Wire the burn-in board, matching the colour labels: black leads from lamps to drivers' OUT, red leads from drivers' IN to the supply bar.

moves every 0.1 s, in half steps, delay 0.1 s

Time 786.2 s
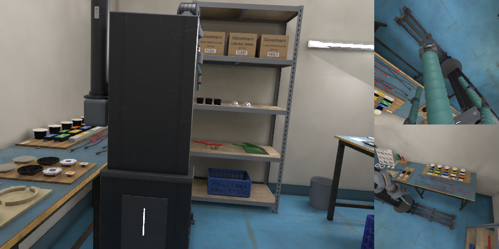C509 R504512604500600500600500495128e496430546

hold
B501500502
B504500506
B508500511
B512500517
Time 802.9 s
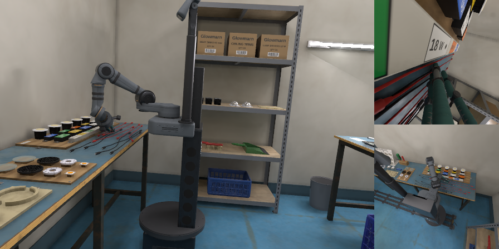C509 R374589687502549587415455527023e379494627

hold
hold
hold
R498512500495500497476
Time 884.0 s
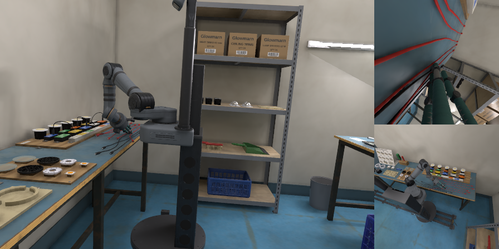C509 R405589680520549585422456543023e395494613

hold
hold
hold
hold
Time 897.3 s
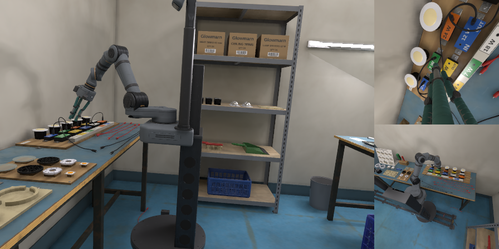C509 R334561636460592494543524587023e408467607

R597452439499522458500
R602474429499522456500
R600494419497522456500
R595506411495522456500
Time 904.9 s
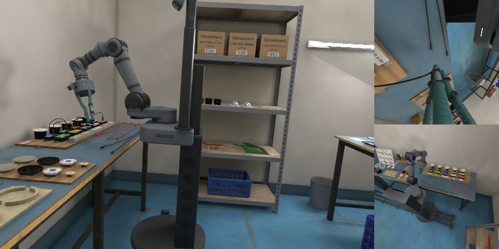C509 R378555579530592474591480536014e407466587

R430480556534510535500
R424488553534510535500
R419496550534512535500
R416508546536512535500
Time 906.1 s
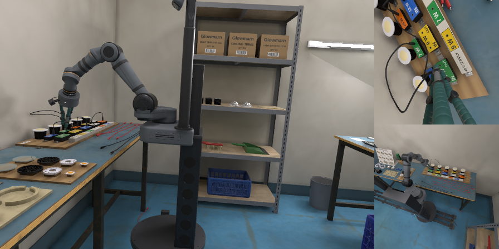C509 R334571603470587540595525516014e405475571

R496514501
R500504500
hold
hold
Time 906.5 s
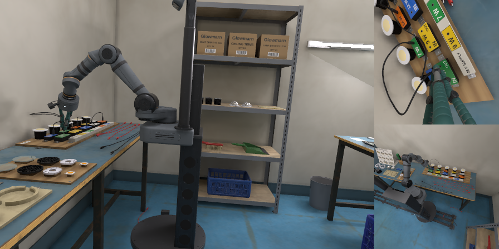C509 R333573604469586540595526517014e404476571

hold
R501506494500500498500
R501512492499500496500
R501512496
R501510504
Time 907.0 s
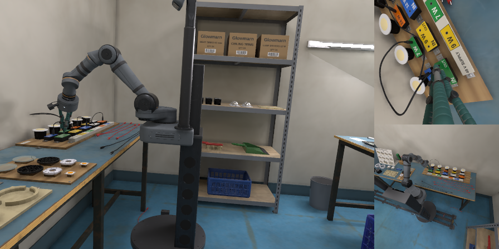C509 R333575602471587540595524517014e403477570

R501510508
R499510508
R499510504
R500510500
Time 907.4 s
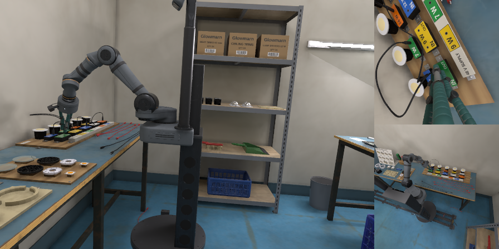C509 R333576604470587540595525517014e403477571

hold
hold
R500526500
R500538500
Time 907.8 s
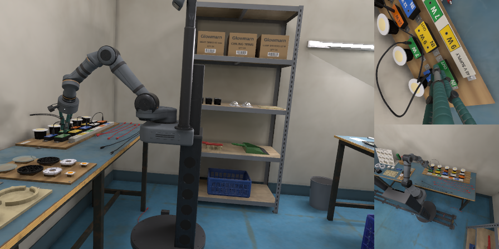C509 R333576604470586541595525517014e403478571

R502536500
hold
R502516500
R502500500
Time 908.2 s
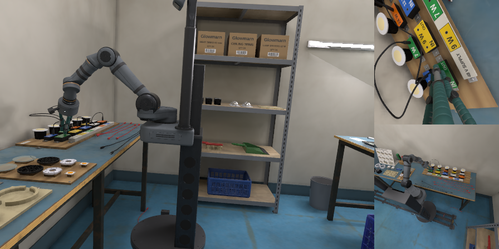C509 R333579604469585542595526517014e402479570

R502496500
hold
hold
R502500500500500500500
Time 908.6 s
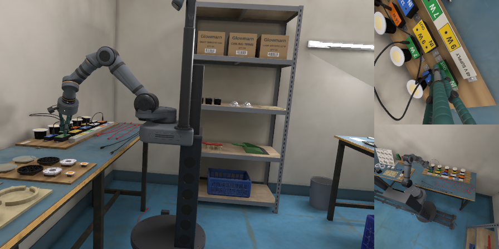C509 R333578604470587540595525517014e402478571

hold
hold
hold
R500500500500500500500
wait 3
R500500500500500500510
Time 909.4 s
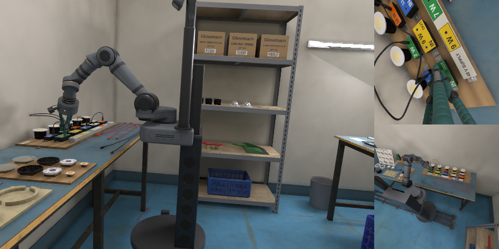C509 R333578604470587540595525517014e402478571

R500500500500500500508
hold
hold
hold
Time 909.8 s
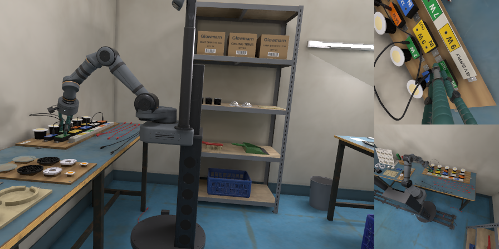C509 R333578604470587540595525517022e402478571

R500494500
R498484502
R499484504
hold
hold
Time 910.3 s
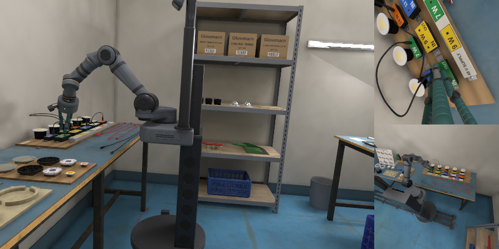C509 R333576604470587540595525517022e403477572

hold
R500500500500500500478
hold
hold
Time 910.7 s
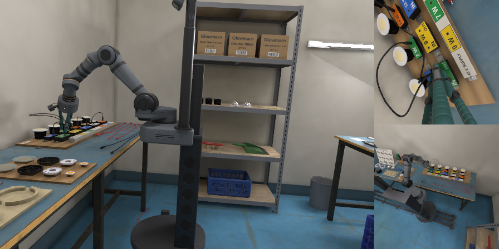C509 R333576604470587540595525517014e403477572

hold
hold
hold
hold
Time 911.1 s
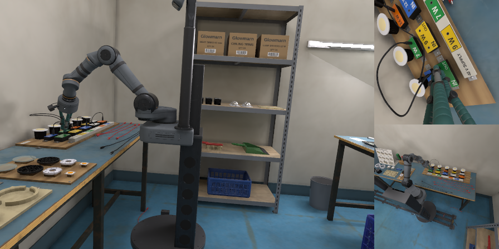C509 R333576604470587540595525517010e402477572

hold
R502520500
R502538502
R502544502
R502542502
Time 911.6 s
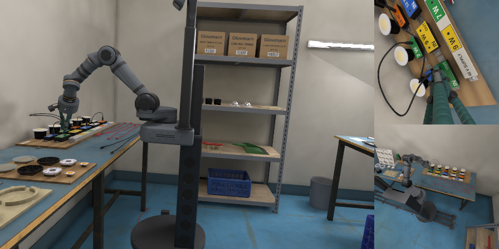C509 R333576604468585541595527518010e402478571

R500520502
R498504502
R498500502
hold
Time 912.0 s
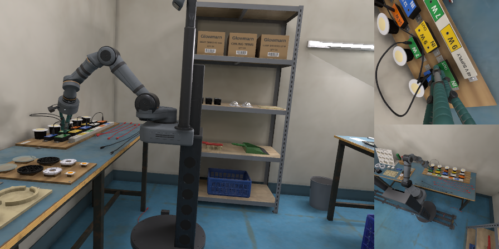C509 R333577604470587540595525517010e402478572

R500500502
hold
R500500502500502500514
hold
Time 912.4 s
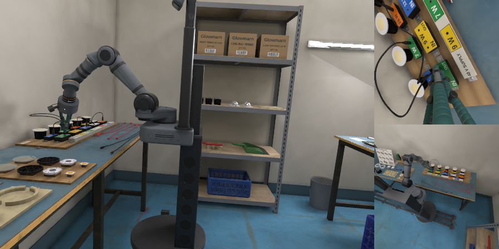C509 R333577604470587540595525517010e402478572

hold
hold
hold
hold
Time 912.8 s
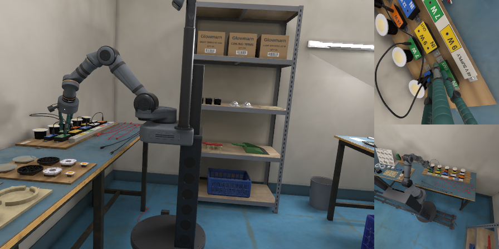C509 R333577604470587540595525516024e402478572

R502496498
R511478490497502496500
R523454482493506493500
R543430479482512487500
R559416476471518483500
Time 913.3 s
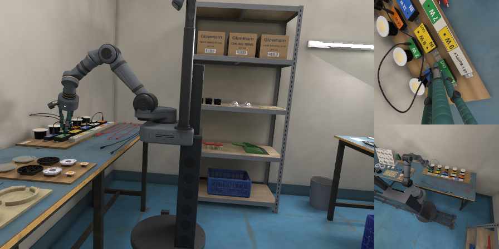C509 R337570602475589537597522512024e407472572

R565424475464522478500
R567442479460524476500
R568456481456526479500
R570468482456526481500
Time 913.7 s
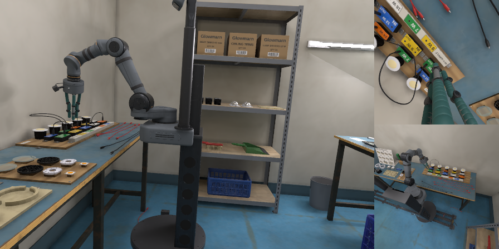C509 R351555597493599514599508491024e413465580

R574480482455526483500
R576490479455524483500
R578498479455524485500
R577506477453526487500
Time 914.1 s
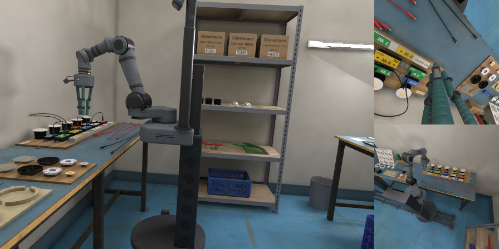C509 R367551593504598481596491473024e418462587

R575514474454526491500
R571522474454524493500
R566530473455524495500
R561538474453524498500
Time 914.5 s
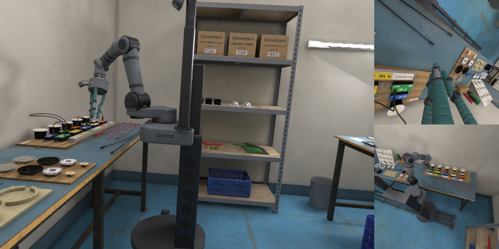C509 R383554587501585448589475461024e422462595

R554548473453524500500
R546554474458524501500e477540595
R539550475464520502500
R533542478470516503500
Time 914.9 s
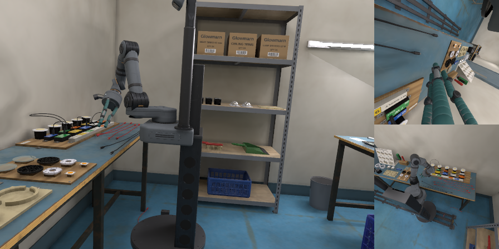C509 R394565581488562423581461456024e418469616

R522532486480512501500e509552557
R515522493488508502500e518540523
R511512492e508520511
hold
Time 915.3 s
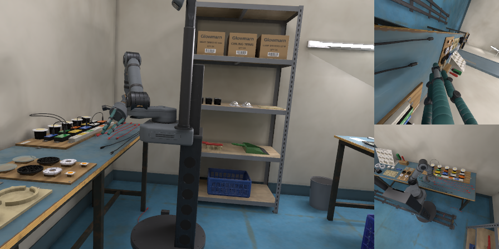C509 R399571577479549416579457456024e420478626

hold
hold
hold
R500500500500500500500
